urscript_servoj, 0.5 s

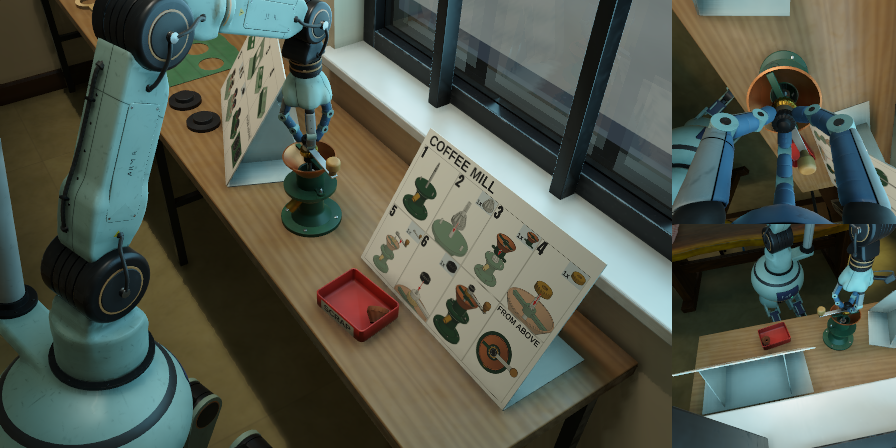R joints -5 10 94 -1 64 74, 462 41 208, 0 0 -100, 37 -93 0, 21, tips 0 -19 146, 16 10 146, -16 10 146. Torso joints 155. Camera -314 -752 988, 54 50 -67, 68 -74 -1
servoj([-0.0899, 0.1787, 1.6453, -0.0185, 1.1175, 1.2910])
rq_move(217)
set_thumb([0.000, -0.019, 0.146])
set_index([0.016, 0.010, 0.146])
set_middle([-0.016, 0.010, 0.146])
set_torso([0.155])

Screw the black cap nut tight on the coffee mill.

servoj([-0.0925, 0.1760, 1.6500, -0.0205, 1.1129, 2.3776])
rq_move(243)
set_thumb([0.000, -0.003, 0.138])
set_index([-0.005, -0.001, 0.134])
set_middle([0.002, -0.002, 0.134])
